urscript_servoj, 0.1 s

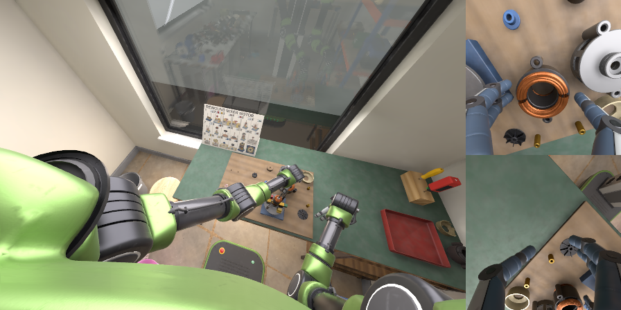R joints 20 -5 104 -17 -65 -153, 454 -388 108, -3 2 -100, -71 71 3, 58, tips 0 -21 145, 12 48 147, -12 61 146. L joints -41 36 39 -11 -37 -162, 574 -189 64, -1 1 -100, 87 -50 -2, 98, tips 0 58 145, 12 -57 147, -12 -57 147. Torso joints 802. Base. Camera 103 19 947, 54 17 -82, 29 -96 0
servoj([0.3519, -0.0862, 1.8197, -0.2923, -1.1317, -2.6679]) # right
rq_move(138) # right
set_thumb([0.000, -0.021, 0.145]) # right
set_index([0.012, 0.048, 0.147]) # right
set_middle([-0.012, 0.061, 0.146]) # right
servoj([-0.7133, 0.6304, 0.6824, -0.1981, -0.6465, -2.8357]) # left
rq_move(57) # left
set_thumb([0.000, 0.058, 0.145]) # left
set_index([0.012, -0.057, 0.147]) # left
set_middle([-0.012, -0.057, 0.147]) # left
set_torso([0.802])
set_base([0.000, 0.000, 0.0000])

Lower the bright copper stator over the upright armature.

servoj([-0.7131, 0.6435, 0.6360, -0.2081, -0.6131, -2.8235]) # left
set_thumb([0.000, 0.058, 0.146]) # left
set_base([0.000, 0.000, 0.0002])
